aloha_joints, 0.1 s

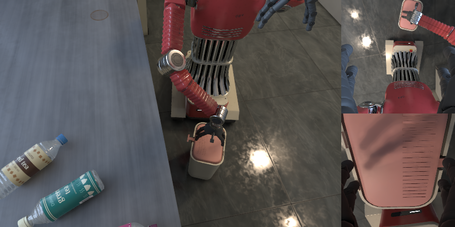R joints 94 7 -120 68 -96 54 -11, 573 -24 333, 0 0 -100, -18 -98 0, 126, tips 19 -72 147, 18 73 147, -18 73 147, -18 -72 146. L joints 163 17 -105 68 -44 109 -37, 537 86 1045, 0 0 -100, 0 -100 0, 126, tips 18 74 147, 18 -74 147, -18 -74 147, -18 74 147. Torso joints 126. Camera 1195 -260 1479, -56 1 -83, -3 100 3
[2.852, 0.288, -1.831, 1.194, -0.771, 1.904, -0.643, 1.00, 0.018, 0.074, 0.147, 0.018, -0.074, 0.147, -0.018, -0.074, 0.147, -0.018, 0.074, 0.147, 1.644, 0.115, -2.099, 1.189, -1.684, 0.947, -0.193, 1.00, 0.019, -0.072, 0.147, 0.018, 0.073, 0.147, -0.018, 0.073, 0.147, -0.018, -0.072, 0.146, 0.126]

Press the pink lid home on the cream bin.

[2.854, 0.288, -1.831, 1.193, -0.771, 1.905, -0.643, 1.00, 0.018, 0.074, 0.147, 0.018, -0.074, 0.147, -0.018, -0.074, 0.147, -0.018, 0.074, 0.147, 1.724, 0.132, -2.100, 1.288, -1.658, 0.980, -0.143, 1.00, 0.019, -0.083, 0.141, 0.018, 0.083, 0.142, -0.018, 0.083, 0.142, -0.018, -0.083, 0.141, 0.126]
